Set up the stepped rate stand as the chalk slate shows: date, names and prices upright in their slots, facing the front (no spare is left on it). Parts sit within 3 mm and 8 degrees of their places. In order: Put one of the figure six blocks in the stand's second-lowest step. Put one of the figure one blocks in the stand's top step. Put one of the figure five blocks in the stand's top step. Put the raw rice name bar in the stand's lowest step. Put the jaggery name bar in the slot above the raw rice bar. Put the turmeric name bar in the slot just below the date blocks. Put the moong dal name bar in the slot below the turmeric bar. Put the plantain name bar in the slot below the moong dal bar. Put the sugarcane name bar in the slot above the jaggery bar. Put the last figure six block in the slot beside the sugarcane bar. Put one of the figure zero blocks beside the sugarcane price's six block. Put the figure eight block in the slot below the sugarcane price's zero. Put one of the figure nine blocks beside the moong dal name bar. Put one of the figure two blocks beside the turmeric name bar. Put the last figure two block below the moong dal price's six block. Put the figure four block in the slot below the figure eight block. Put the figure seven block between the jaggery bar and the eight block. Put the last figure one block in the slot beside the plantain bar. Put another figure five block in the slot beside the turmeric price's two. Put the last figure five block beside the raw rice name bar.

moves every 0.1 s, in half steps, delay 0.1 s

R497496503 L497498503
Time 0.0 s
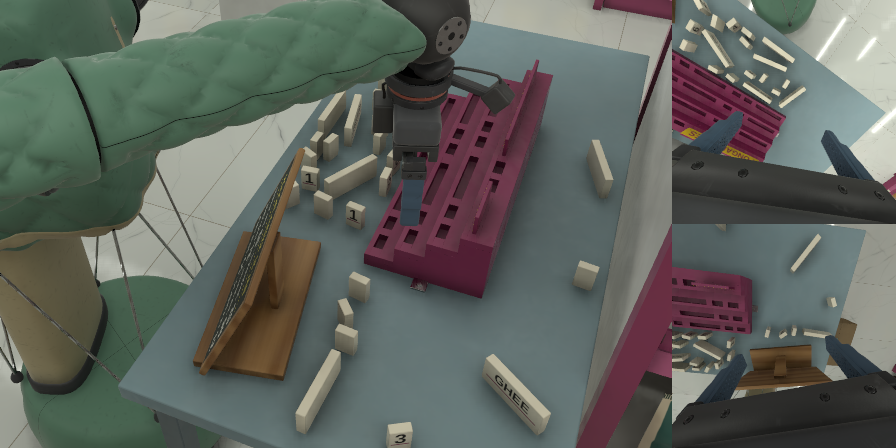C545 R524647414500600500496500400110e413590352 L531647552500600500504500600110e482610667

B497500494
B489499479
R496496499 L496496499 B479499461
B472498449
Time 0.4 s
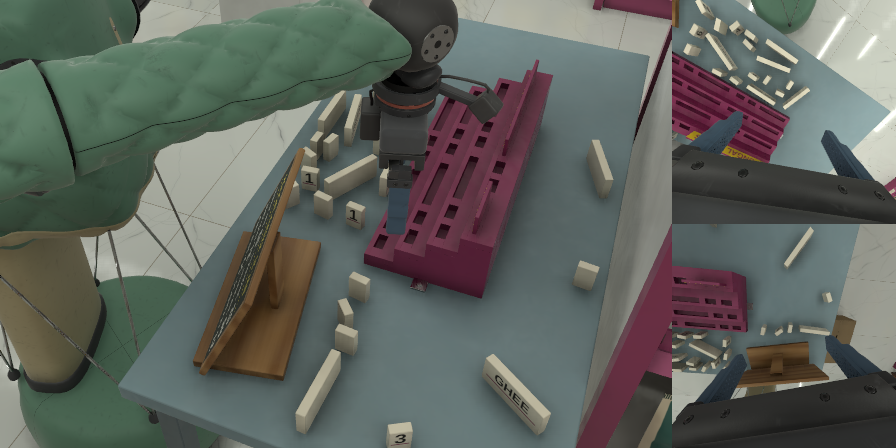C545 R514647406499600500490500400110e399591350 L530648544499600500510500600110e486610661

B470498445
B473498452
B482499467
hold
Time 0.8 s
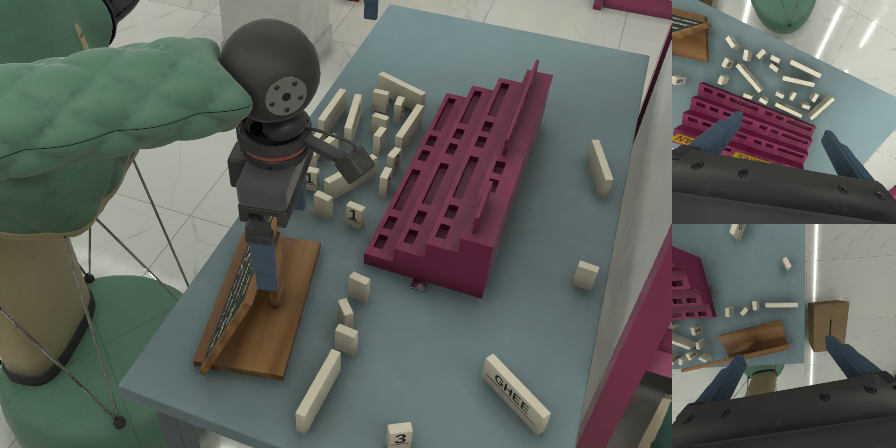C545 R485646388501600501477501403110e366590349 L518646522501600501523499597110e493610645

hold
hold
hold
hold
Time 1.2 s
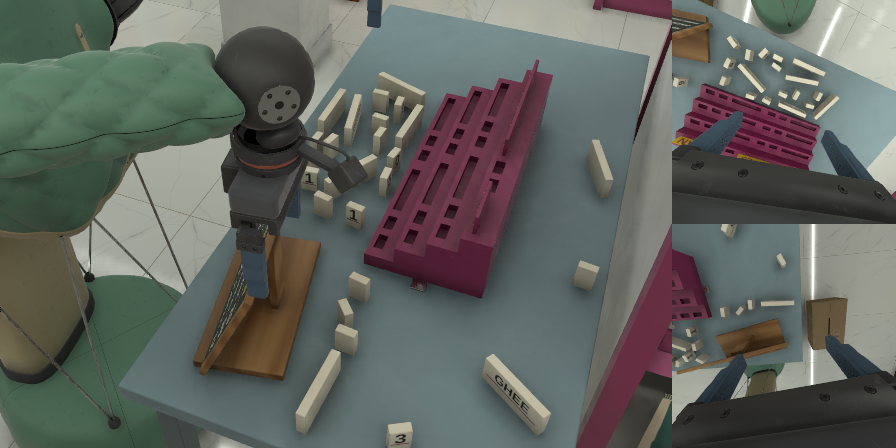C545 R486647388499600500477500403110e365590349 L520648522499600500523500597110e493610644

hold
hold
hold
hold
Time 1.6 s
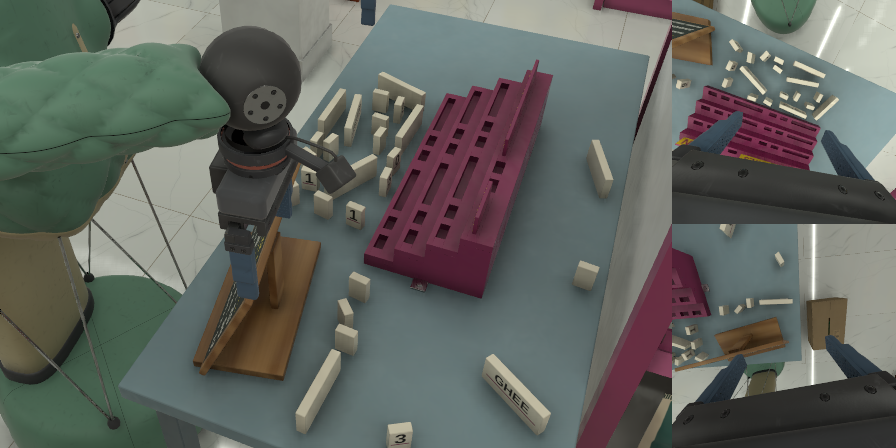C545 R485647387500600500477500403110e364590349 L519647522500600500523500597110e493610644

hold
L494486494500500500460
L490482483501502502460
L484516458502506508460
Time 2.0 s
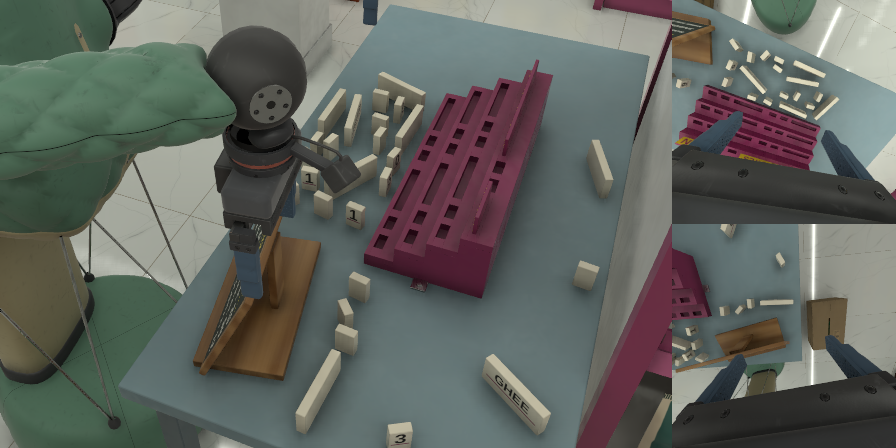C545 R485646388500600500477500403110e364591348 L518645520499600501524500597096e494609642

L478562436503512517460e549518429
L475588422508520525460e561528410
L472588421510524532475e563534399
L469584428512524532500e562542398
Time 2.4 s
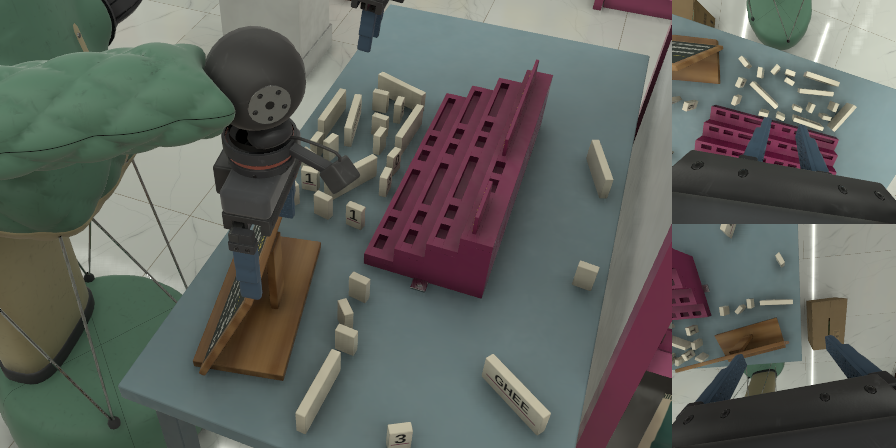C545 R486647387500600500477500403110e365590349 L514661505483598507536499593031e504613626

L466582432513524530500e559548395
L461586435513524530500e556554390
L460588437515522529500e549558391
L455592440511518522500e542558398
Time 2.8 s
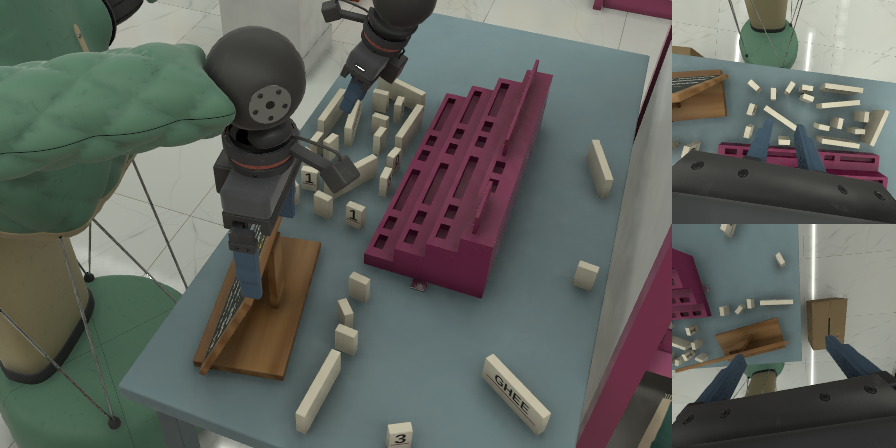C545 R485647387500600500477500403110e364590349 L507679491465591521551500586031e515623605

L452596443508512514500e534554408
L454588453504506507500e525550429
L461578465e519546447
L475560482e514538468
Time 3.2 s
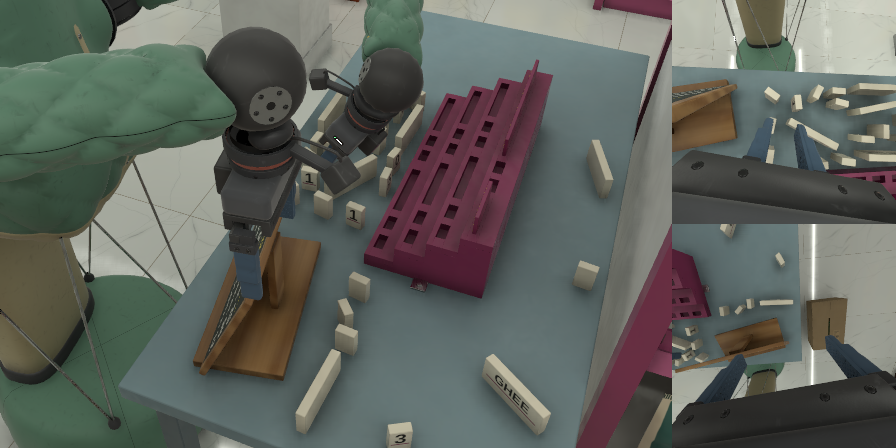C545 R485647387500600500477500403110e364590349 L498698480460588527556500583031e520632591

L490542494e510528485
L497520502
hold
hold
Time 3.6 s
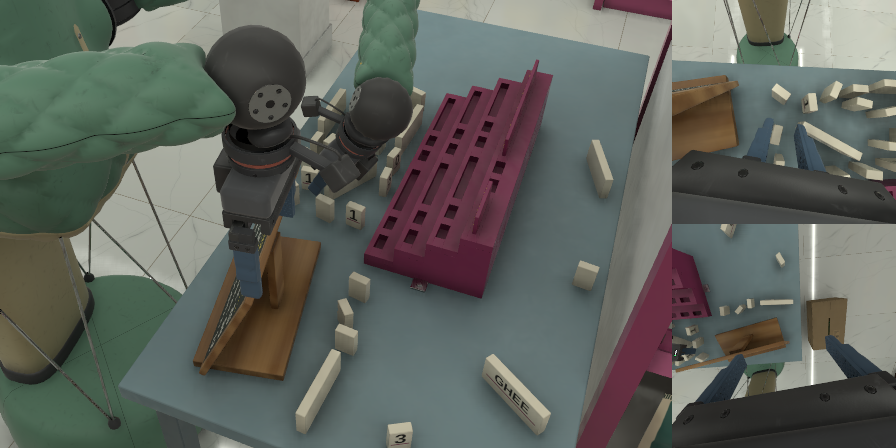C545 R485647388500600500477500403110e364590349 L497704479460588527556500583031e521635589

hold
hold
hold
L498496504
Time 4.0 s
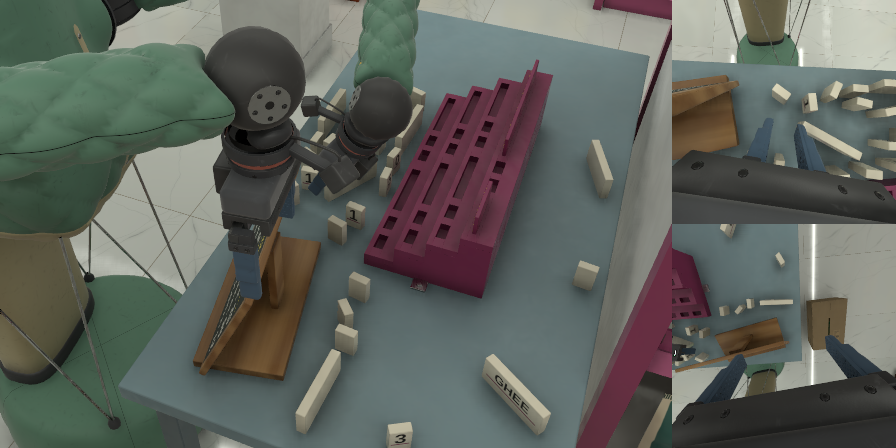C545 R485647387500600500477500403110e364590349 L497703479460588527556500583031e521635590

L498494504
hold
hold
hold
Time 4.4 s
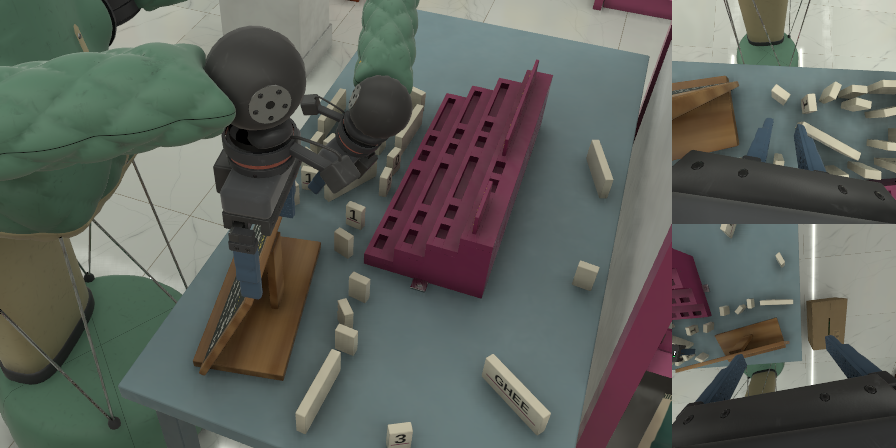C545 R485647387500600500477500403110e364590349 L497703480460588527556500583031e521634590

L505494485500502500500
L514488464500504500500
L526482434500508500500
L533478415500512500500e502500401
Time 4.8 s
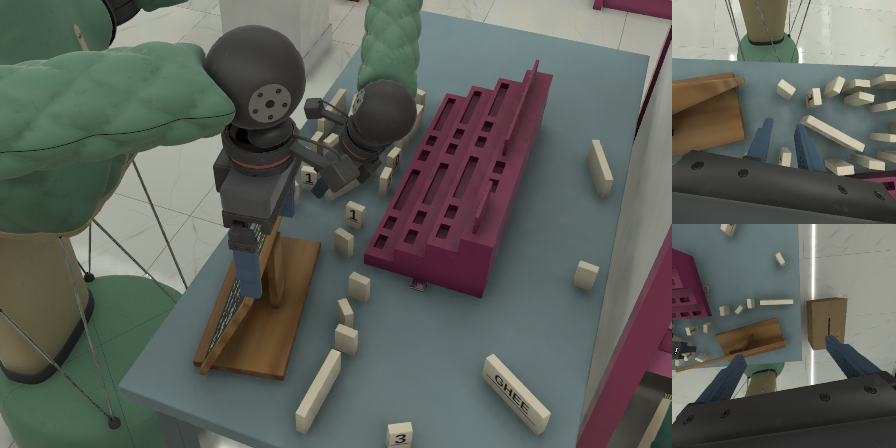C545 R485647388500600500477500403110e364590349 L500701472461588528558500581031e521635582

L532486413500514500500
L526496431499512498500
L516510460
L506516487
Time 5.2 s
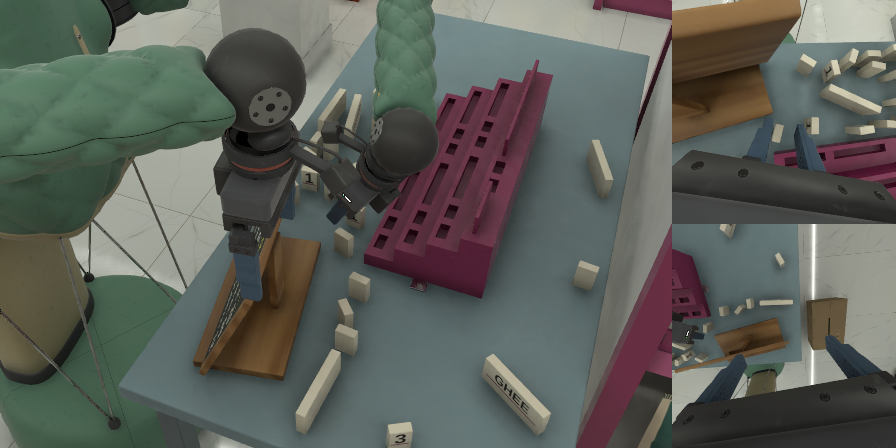C545 R485647387500600500477500403110e365590349 L506701457463588531564500576031e521635566

L500514500
hold
hold
R498498501
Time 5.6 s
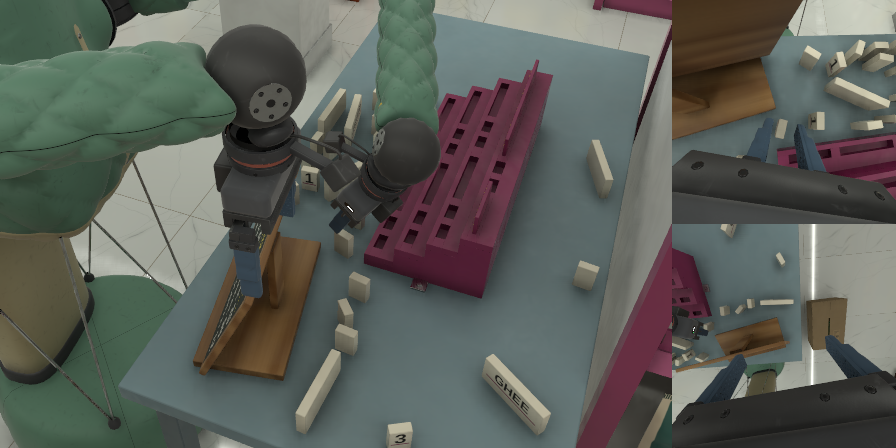C545 R485647388500600500477500403110e364590349 L506703457464588531564500576031e521637565

L499500503
L499510503500502500500
L499524503e502518485
L500540500500502500500e504528484
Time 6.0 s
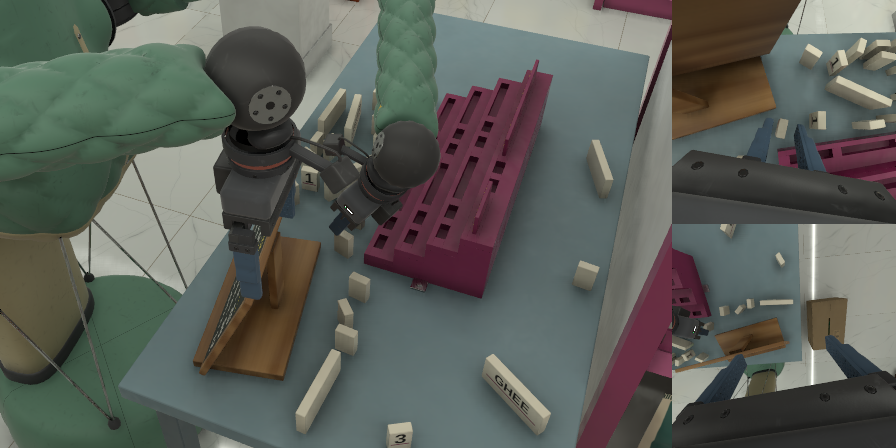C545 R485647388500600500477500403110e364590349 L506705457464588531565500576031e522638565

L500548500e505532485
L498542501
L498526504500500500469
L498512504
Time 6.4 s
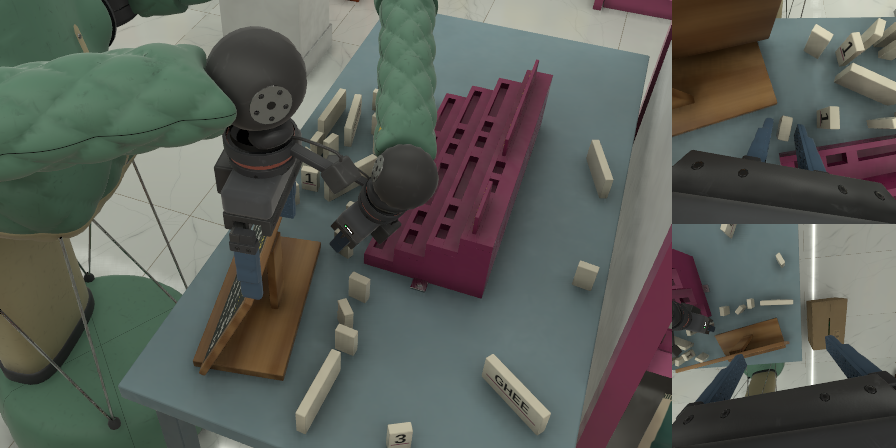C545 R485647387500600500477500403110e364590349 L506714456464588532565500576031e522642564

hold
L498498501
hold
hold
L499494503
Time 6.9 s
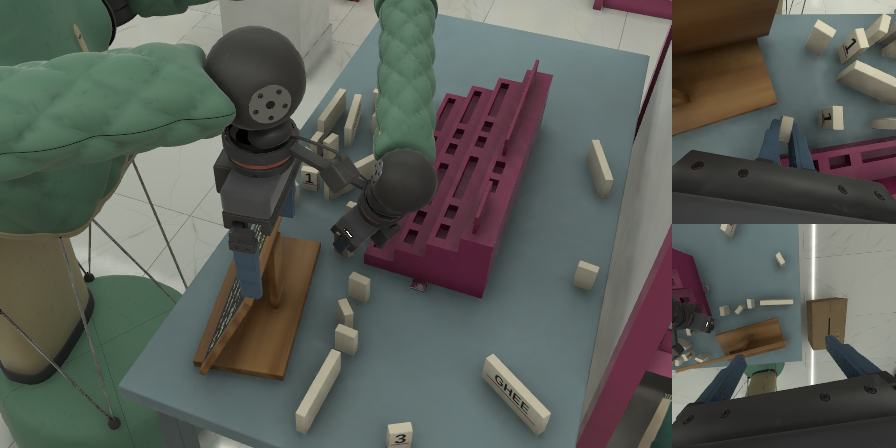C545 R485647388500600500477500403110e364590349 L506715456464588532565500576013e522643564

L499474503
L499450503500496500500
L510432501500474500500e495474512
L522432498500448500500e496472528
